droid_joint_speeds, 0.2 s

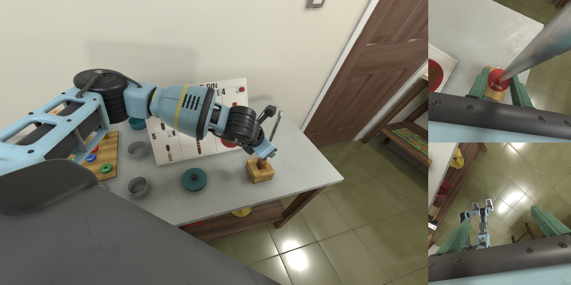R joints 22 125 24 118 130 -89 36, 355 -355 405, 0 0 -100, 0 -100 0, 110. L joints 111 29 -100 104 -125 51 -130, 566 18 153, 49 -40 -78, -63 -78 0, 38. Torso joints 426. Base. Head 25 48. Camera 175 33 573, 61 28 -74, 42 -91 0

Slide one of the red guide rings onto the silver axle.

[0.00, 0.00, 0.00, 0.00, 0.00, 0.00, 0.00, 0.00, -0.26, -0.08, -0.06, -0.08, -0.43, 0.02, 0.33, 0.74, 0.000, 0.000, 0.000, 0.00, 0.00, 0.00]
